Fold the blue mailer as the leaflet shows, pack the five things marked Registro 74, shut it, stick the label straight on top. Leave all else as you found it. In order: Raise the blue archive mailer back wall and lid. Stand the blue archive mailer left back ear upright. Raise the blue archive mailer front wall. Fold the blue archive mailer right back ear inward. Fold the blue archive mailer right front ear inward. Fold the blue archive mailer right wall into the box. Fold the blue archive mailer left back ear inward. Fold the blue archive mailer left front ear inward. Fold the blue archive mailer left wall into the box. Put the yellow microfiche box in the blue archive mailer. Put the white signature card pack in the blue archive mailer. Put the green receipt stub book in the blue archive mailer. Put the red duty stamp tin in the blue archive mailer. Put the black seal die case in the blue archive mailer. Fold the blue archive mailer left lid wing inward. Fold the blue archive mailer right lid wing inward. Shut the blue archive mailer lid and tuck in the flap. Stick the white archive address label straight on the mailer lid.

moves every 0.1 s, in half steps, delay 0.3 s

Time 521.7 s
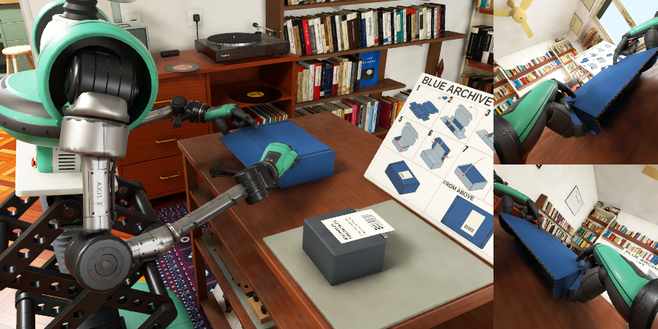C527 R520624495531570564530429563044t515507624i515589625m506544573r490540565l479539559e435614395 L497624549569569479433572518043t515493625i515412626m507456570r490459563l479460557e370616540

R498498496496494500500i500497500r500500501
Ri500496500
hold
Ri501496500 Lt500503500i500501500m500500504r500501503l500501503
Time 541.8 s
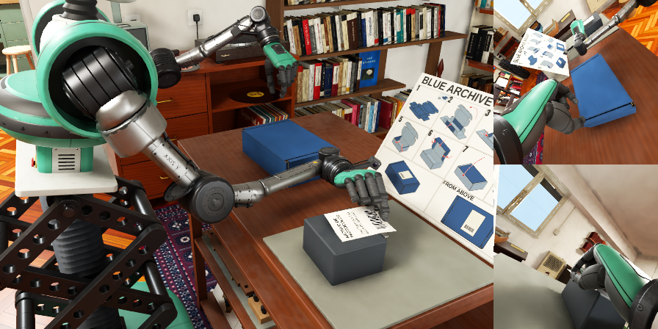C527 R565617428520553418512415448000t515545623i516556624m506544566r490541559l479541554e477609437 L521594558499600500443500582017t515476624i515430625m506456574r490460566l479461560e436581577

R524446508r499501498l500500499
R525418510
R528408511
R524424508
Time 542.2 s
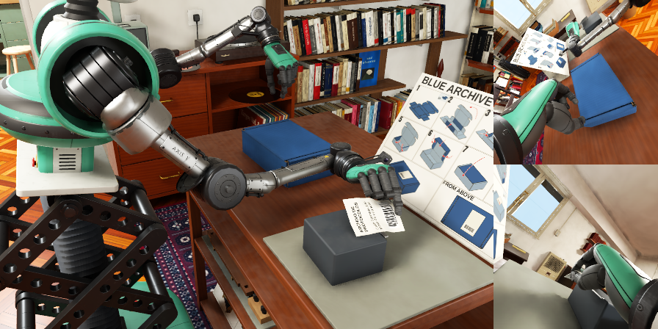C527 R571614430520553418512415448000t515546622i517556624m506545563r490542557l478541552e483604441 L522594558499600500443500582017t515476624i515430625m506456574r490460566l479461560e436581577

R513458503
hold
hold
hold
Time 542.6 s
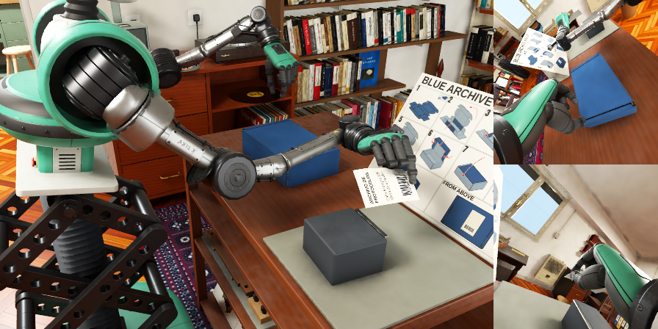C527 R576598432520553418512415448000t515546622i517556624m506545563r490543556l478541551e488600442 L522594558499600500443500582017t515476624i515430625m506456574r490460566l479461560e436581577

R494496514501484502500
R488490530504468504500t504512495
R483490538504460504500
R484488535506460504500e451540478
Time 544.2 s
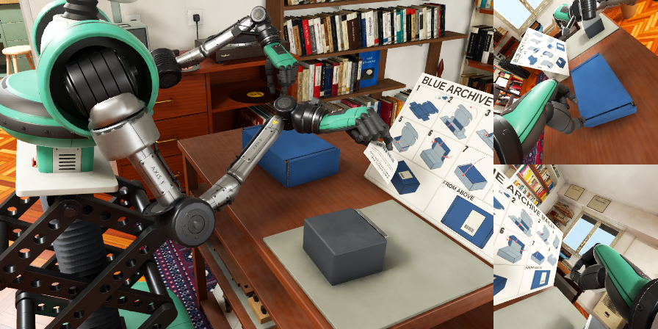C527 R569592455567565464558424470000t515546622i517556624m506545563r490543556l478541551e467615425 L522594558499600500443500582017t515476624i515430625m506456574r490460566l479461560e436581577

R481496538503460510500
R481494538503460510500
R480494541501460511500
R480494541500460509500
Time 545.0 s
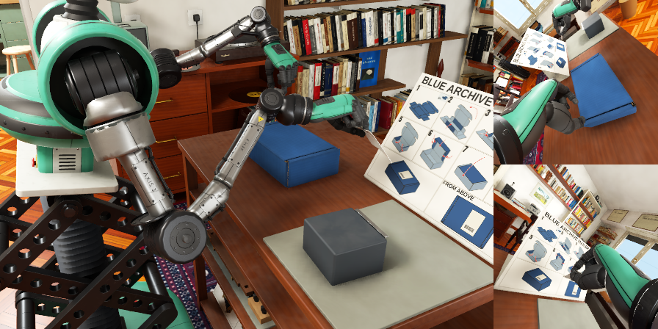C527 R561591473567574504574433507000t515546622i517556624m506545563r490543556l478541551e464615412 L522594558499600500443500582017t515476624i515430625m506456574r490460566l479461560e436581577

R472500538502460504500e512480456
R470500538502460504500
R469502536501458502500
R467500537503458501500
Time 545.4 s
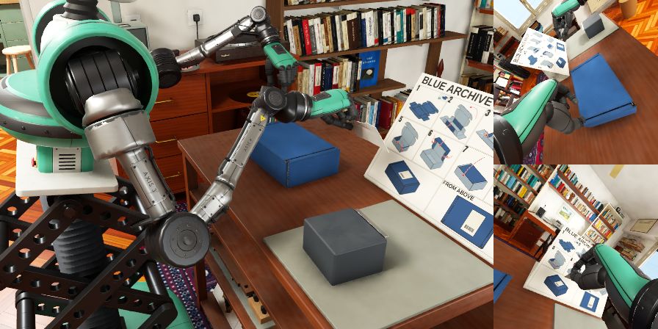C527 R556590482561576522571435527000t515546623i516556624m506545563r490543556l478541551e467611404 L522594558499600500443500582017t515476624i515430625m506456574r490460566l479461560e436581577

R467502537502458499500
R467500537502460499500
R467502537502460499500
R467502537502458499500
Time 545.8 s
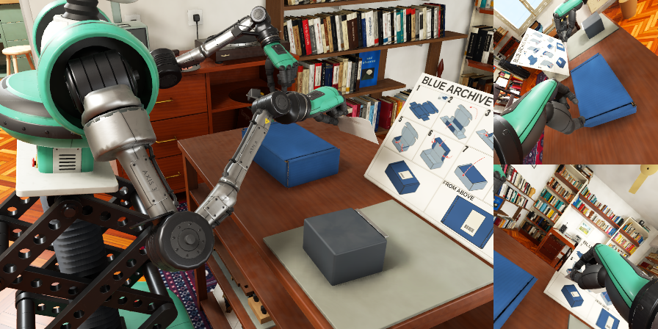C527 R549590490551577539561436546000t516546623i516556625m506545563r490543556l478541551e469606396 L522594558499600500443500582017t515476624i515430625m506456574r490460566l479461560e436581577

R467504537504458498500
R468504534506458499500
R469506531506460499500
R471506528508460498500
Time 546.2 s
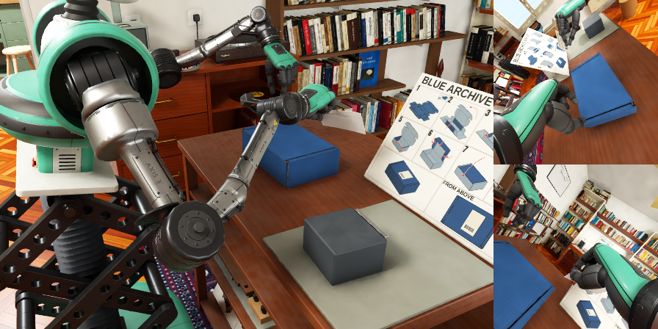C527 R542591499539576552545435561000t516546623i516556625m506545563r490543556l478541551e474598388 L522594558499600500443500582017t515476624i515430625m506456574r490460566l479461560e436581577

R476508523509466500500
R484508517509472500500e527458496
R484508517508474498500e505512515
R479510521511470499500e485562537
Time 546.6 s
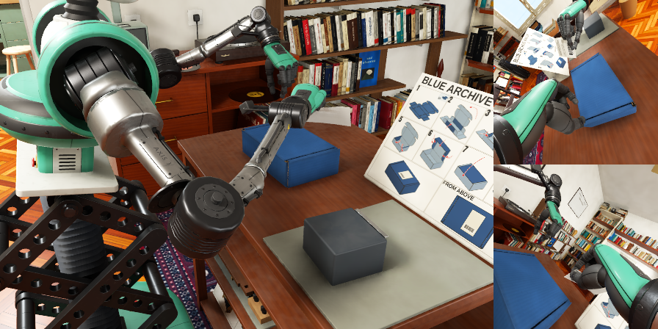C527 R534592506524573565526431568000t516546623i516556625m506545563r490543556l478541551e482586382 L522594558499600500443500582017t515476624i515430625m506456574r490460566l479461560e436581577

R474512524513464500500
R474512524517460498500
R474514524519462497500
R475518521520464499500
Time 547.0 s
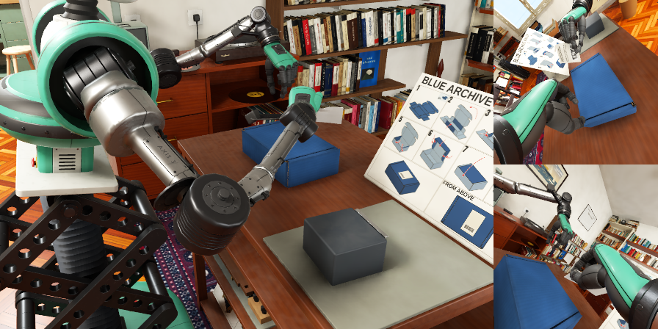C527 R530594510511568572512427567000t516546623i516556625m506545563r490543556l478541551e484586385 L522594558499600500443500582017t515476624i515430625m506456574r490460566l479461560e436581577

R478522520521466501500
R482526518524466504500
R485528519527468505500
R486532516528470506500
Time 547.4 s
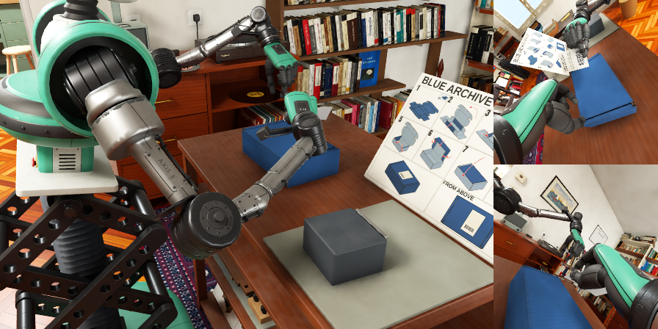C527 R524597515489557582493418556000t516546623i516556625m506545563r490543556l478541551e480602400 L522594558499600500443500582017t515476624i515430625m506456574r490460566l479461560e436581577

R489530514525474505500
R493520508515484504500
R497508504505492502500
hold
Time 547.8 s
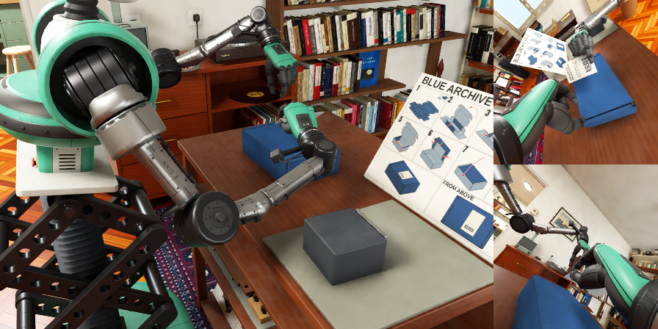C527 R521602518471541586487409539000t516546623i516556625m506545563r490543556l478541551e479607411 L522594558499600500443500582017t515476624i515430625m506456574r490460566l479461560e436581577

hold
hold
R498508501500490500500 L518502473500498500500
R498516501500478500500 L535504445500496500500
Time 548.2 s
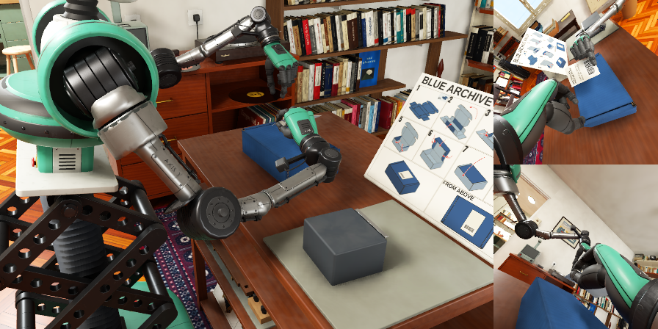C527 R520604519466537586486407534000t516546623i516556625m506545563r490543556l478541551e480607417 L522594558499600500443500582017t515476624i515430625m506456574r490460566l479461560e436581577

R498522501500478500500 L547506428500496500500
R500524500498488501500 L546506430502496499500
R497526499 L544506431501496497500
R497524499499498498500 L541504435501496497500
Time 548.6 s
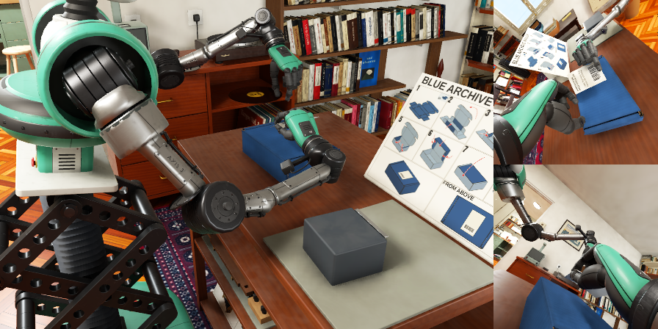C527 R520606519458537583483407533000t516546623i516556625m506545563r490543556l478541551e482606420 L526595551499600500442500581017t515476624i515431625m506456574r490460566l479461560e438580574

L528502457
hold
R501500502
Re504496496
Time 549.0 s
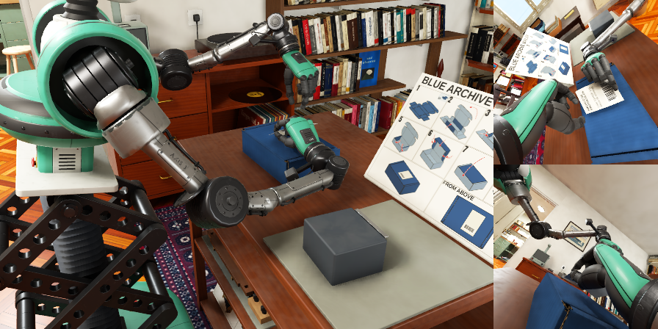C527 R519611519455537581481407532000t516546623i516556625m506545563r490543556l478541551e483605424 L535596537500600500440500580017t515476624i515431625m506456574r490460566l479461560e446579567

hold
hold
hold
L511530477
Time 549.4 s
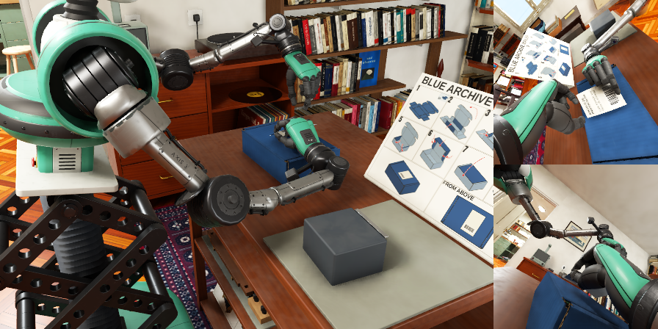C527 R519611519455538581481407533000t516546623i516556625m506545563r490543556l478541551e484605424 L536596537500600500439500580017t515476624i515431625m506456574r490460566l479461560e447579565

L521560456
R499500498 L518572460
Rt506511495i502487495 L509560482
L501544497
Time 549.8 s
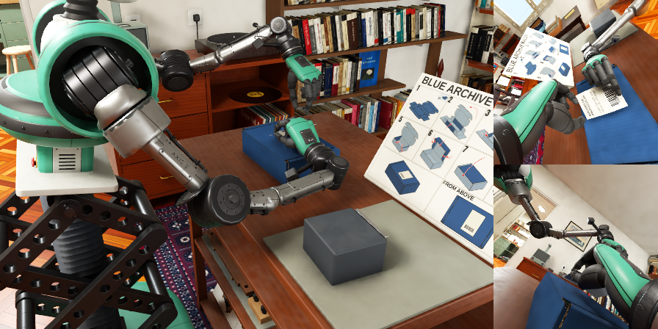C527 R519611519455538581481407533000t516546623i516556625m506545563r490543556l478541551e484605424 L537600534500600500439500580017t515476624i515431625m506456574r490460566l479461560e447579565

L499534498
L499526498
L499526498
L500528500
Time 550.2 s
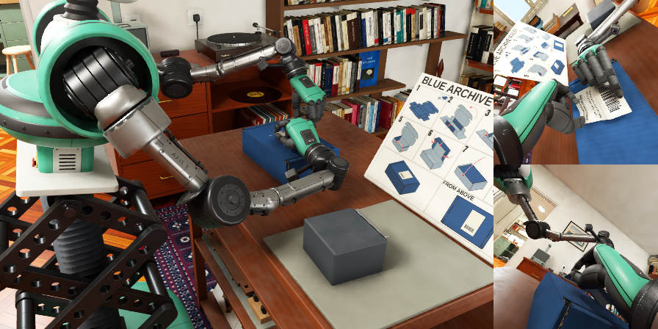C527 R519611519455538581481407533000t516546623i516556625m506545563r490543556l478541551e484605423 L539612530500600500439500580017t515476624i515430625m506456574r490460566l479461560e447584560

L499526503i499500500
Rt503515494i502489496 L497522504
L499522503
hold
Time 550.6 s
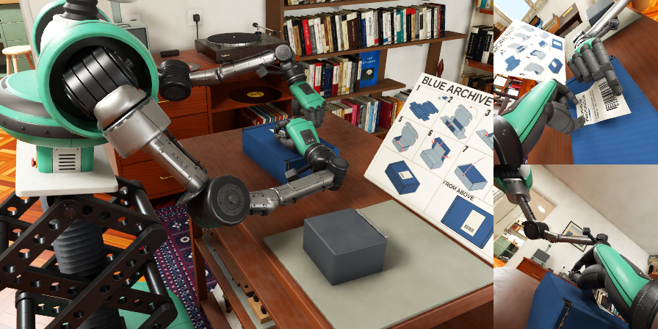C527 R519611519455538581481407533000t518543623i516555624m506545563r490543556l478541551e484605424 L539615530501600500440501580016t515476624i516432625m506456574r490460566l479461560e446586560

L500522504
Li499498501
L500520504
L500516504t501500501i499497501
R501500502500498500500 L498514505501498502500
R503500501500496500500 L498514505501494502500
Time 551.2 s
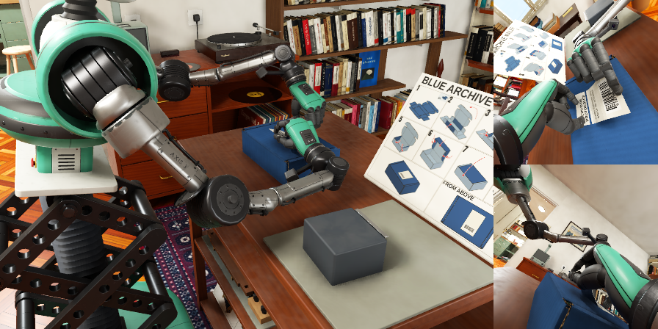C527 R519611519455537581481407532000t518544624i516556624m506545563r490543556l478541551e484605424 L539615530501600500440501580016t515476624i515432625m506456574r490460566l479461560e446586560

R504498498500494500500 L498514505501492502500i499497501
R504498498500492500500t501515494 L498514505501490502500
R504498498498490501500 L498514505501490502500
R504500498498490501500 L498514505501492502500t501502500i498497500
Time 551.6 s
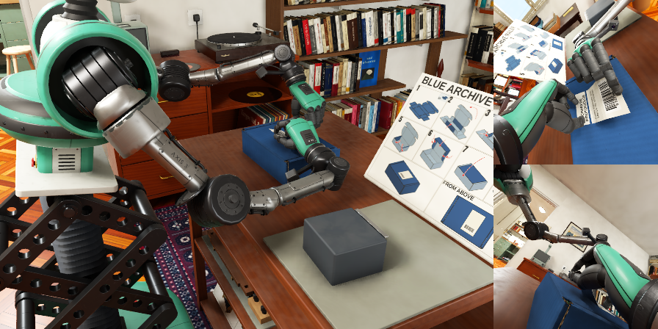C527 R519611519454537581481407532000t518544623i516556625m506545563r490543556l478541551e484605424 L539615530501600500439501579016t515475625i515431625m506456574r490460566l479461560e446586560

R504500498 L498514505501494502500
L498514505
L498514505t502503500
Li499498500
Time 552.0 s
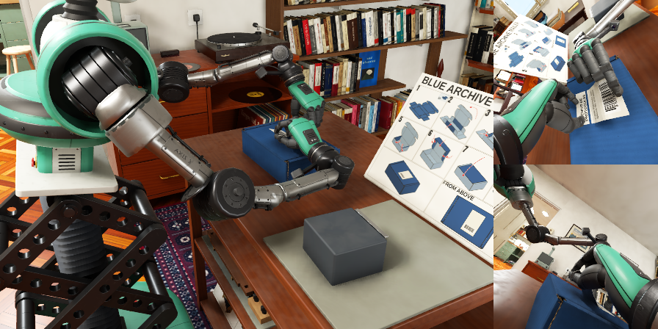C527 R520611518449537578480407531000t518544624i516556625m506545563r490543556l478541551e487603427 L539615530501600499434501575016t515474625i515431626m506456574r490460566l479461560e445587561

hold
Rt500511496i501491497 Lt501503501
Rt500504499i500497499 Li500499501
Rt500499500i500501500 Lt500499500i501502500l500500499
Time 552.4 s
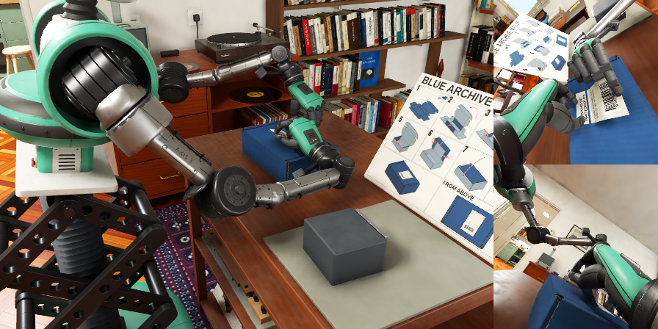C527 R520611518449537577479407531000t518544624i516556625m506545563r490543556l478541551e487602427 L539615530501600499434501575016t515475624i514430625m506456574r490460566l479461560e444587561

R502500499t500499500i500501500 Li501503500m500500498r500500498l500500498
Rt500498500i500502500 Lt500498500
Rt500498500i500503500 Lm500500498r500500498
Rt500493500i499506500m500500502r500499501l500499501 Li500504500m500500498r500500498l501499499
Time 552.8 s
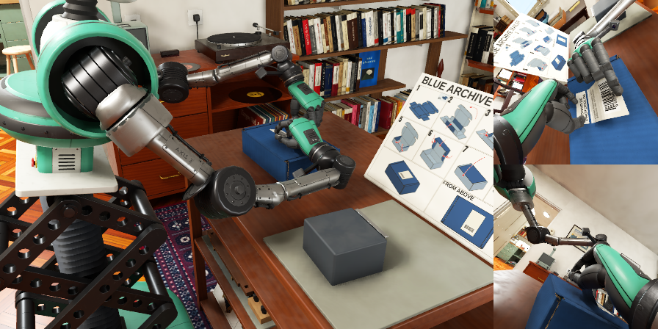C527 R520611518449537577479407531000t518543624i516557625m506545563r490543556l478541551e487602427 L539615530501600499433501575016t516475624i515430625m506456574r490460566l478461559e444587561

Rt499489500m500501504r500499504l500499504
Rt498488500i499503501m500499505l500499503 Lt499500500i500503500
Rt497490500i500500501m500498508r500499507l501499506
Rt497493500 Lm500500501r500500501
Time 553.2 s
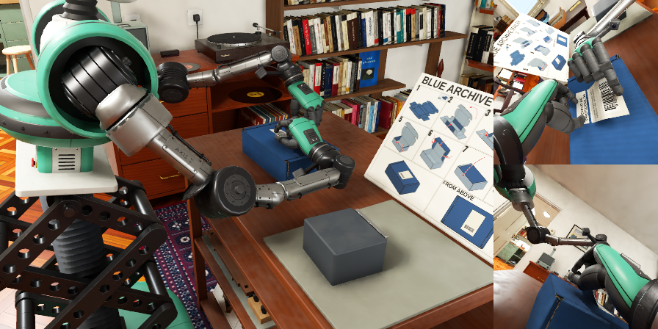C527 R520611518449537577479407531000t518540624i516560625m506545563r490542556l478541551e487602427 L539615531501600499433501574016t516474624i515430626m506456572r490460564l479461558e444587561

Rr500499505 Lt499501500l500501501
Rm500500502r500500502 Li501502499
Rt501503501m500500502l500500501 Lm500500501r500500501
Rt501504501r500500501
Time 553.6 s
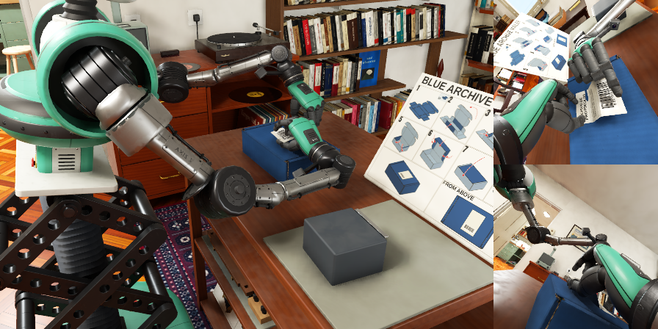C527 R520611518449537577479407531010t514528624i516563626m507543572r490541564l478539558e487602427 L539615531501600499433501574015t516474624i515431626m506456571r490460563l479460557e445587561

Rt501504500 Li500501500m500500501
Lt499499500i500503500
Lm500500499r500500499l500500499
R499500498
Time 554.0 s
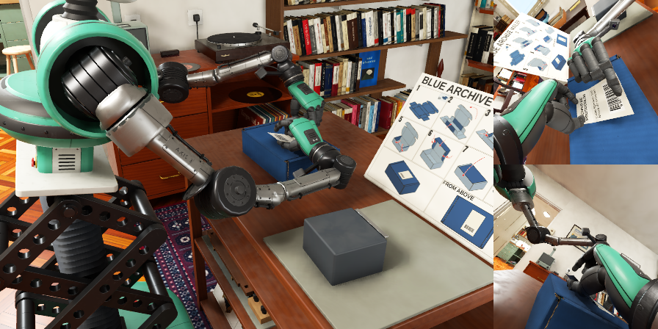C527 R520611518449537577479407531009t514529625i516562626m507543574r490540565l478539559e487602427 L539615531501600499433501574015t516474624i515431625m507456572r490460564l479461558e444587561

R497500495 Ll500499499
R494500492
R489500492 Li501502500
R487500493 Lt499500500
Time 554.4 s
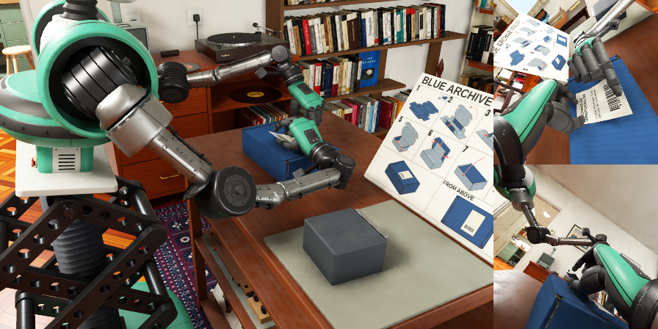C527 R520611518449537577479407531007t515531624i516562626m507543574r490540566l478539559e487602427 L539615530501600499433501574015t515474624i515431625m507456572r490460564l479461558e444587561

R490500494 Lm500500501
R489502492 Li500501500r500500501l500501501
R489502492
R489502492 Lt499501500
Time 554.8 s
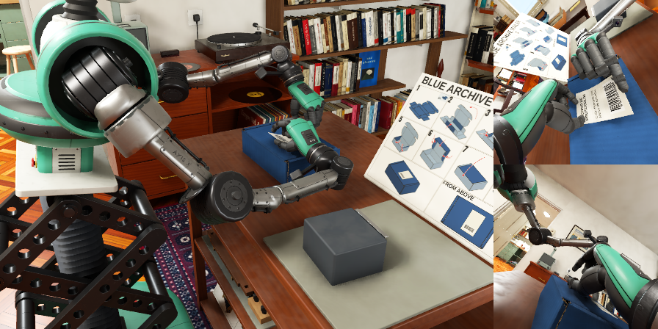C527 R518611516449537577479407531007t515531624i516562626m507543574r490540566l478539559e485604424 L539615531501600499433501574015t516474624i515431625m507456571r490460563l478460557e444587561

R489500492
R489500492 Lm500500501
R489500492
R489500492 Lt499500500
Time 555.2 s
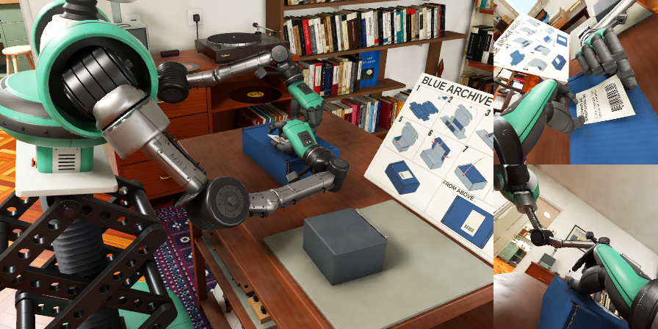C527 R515611514449537577479407531007t515531624i516562626m507543574r490540566l478539559e484605422 L539615531501600499433501574015t515474624i515431625m507456572r490460564l478461558e444587561

R489500492 Lt500499500i501502500
R489502492 Lm500500499
R490502494 Lr500500499
R494500496 Li500502500l501499499
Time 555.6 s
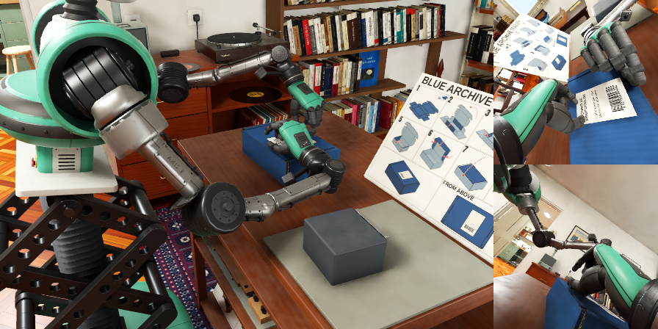C527 R513611512449538577479407531007t515531624i516562626m507543574r490540566l478539559e481607418 L539615530501600499433501574015t515474624i515431625m507457573r490460564l478461558e444587561

hold
hold
Lt499500500
Li500501500
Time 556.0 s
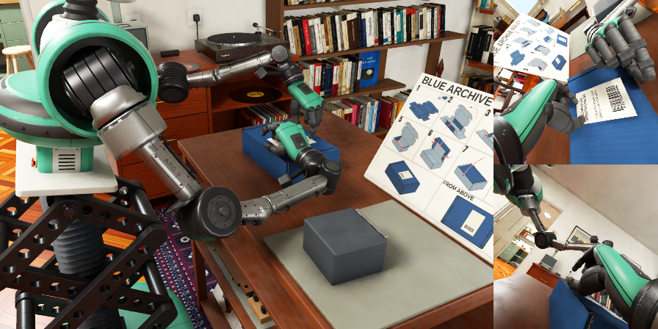C527 R511611511449537577479407531007t515531624i516562626m507543574r490540566l478539559e480607417 L539615531501600499433501574015t516474624i515431625m507457572r490460564l478461558e444587561

Lr500500501l500500501
R501500502500502500500
R496500504497514499500e486504471 Lm499500501
R490502507492528497500
R487502509489536496500
R487500509490540498500
R487500509490540498500
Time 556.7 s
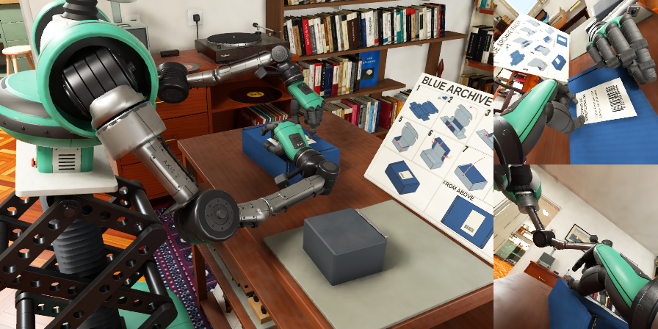C527 R510611512454539580481408534007t515531624i516562626m507543574r490540566l478539559e479607415 L539615530501600499433501574015t515474624i515431625m506457572r490460564l479460558e444587561

R486502512490540498500 Lt499501500r500500501l500501501
R486502512491538496500
R484506512492538497500
R488512513492538497500 Lt499500500
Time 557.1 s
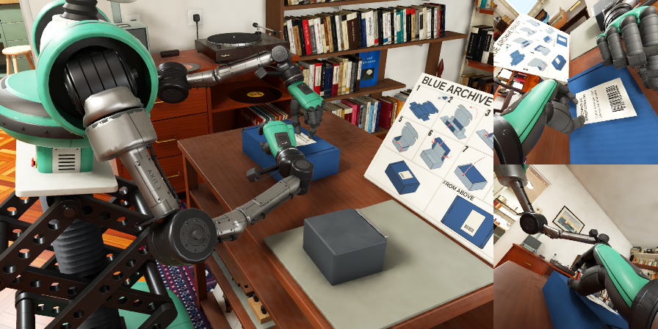C527 R508611514477546586490411545007t515531624i516562626m507543574r490540566l478539559e469610403 L539615531501600499433501574015t515474624i515431625m506457573r490460564l479460558e444587561

R491518513492534497500e467500478 Lt500499500i501502500r500500499l500499499
R502526513495520498500 L497510504i501503500m500500499
R510530511497508499500 L496506502m500500498r500499498l500499498
R513522507 L483506493
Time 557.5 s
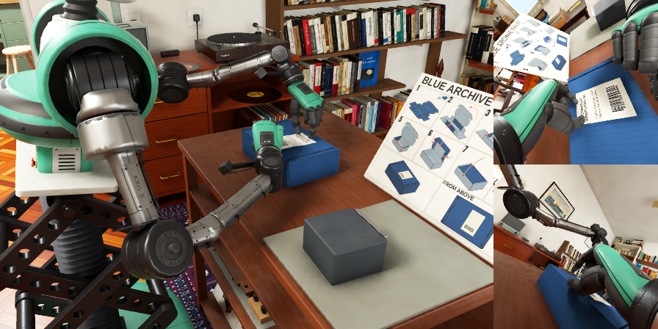C527 R506614517504552585502414552007t515531624i516562626m507543574r490540566l478539559e458611395 L539615531501600499433501574015t515474624i515431625m506457573r490460565l479461559e444587561

R505508502 L468506485t500502501i500501500m500500502r500500502l500500501
L458506478i500499500m500500502l501501502
R500500500 L459506476m500500502
L461506475t500501500i500498500m500500502
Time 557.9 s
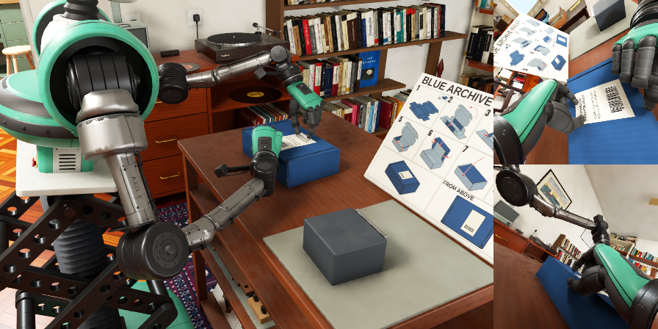C527 R508618518507553585504415553007t516531624i516562626m507543574r490540566l478539559e457612397 L537615530501600499433501574014t516473624i515432625m506457571r490459563l478460557e444588561

L460506478
L460506478t502502500i499500500e473516513
L459504476i500501500
L459506476i500501500
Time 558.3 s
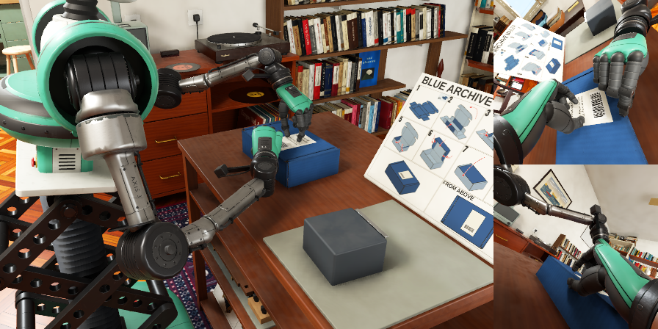C527 R508618518507553585504415553007t516531624i516562626m507543574r490540566l478539559e457612397 L529615525501600500433501574015t513474624i515430625m506457574r491460566l479461559e439592563

Rt499501501 L462506477
L473506487i500501500
L488506495501500502500
hold
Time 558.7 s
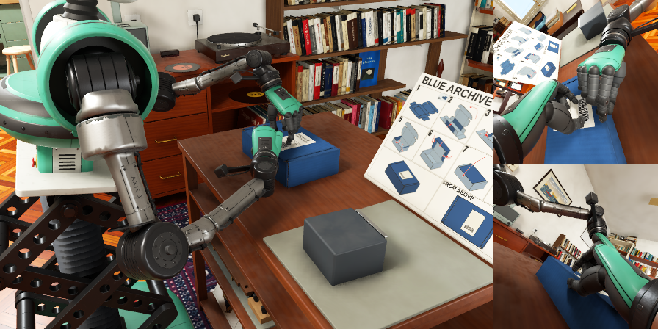C527 R508618518507553585504415553007t516531624i516562626m507543574r490540566l478539559e457612397 L522615520501600500433501574017t515476624i515430625m506457574r491460566l479461559e434595565

hold
Rt498500499
R502482490t498496499i499504500 L497504499t500507500i500494500
R503450470498502501500t498489499i499509500 L497500499t501508500i501493500
R514430446494506501500t499486499i499512499 L497496499500500500500t501508500i501492500
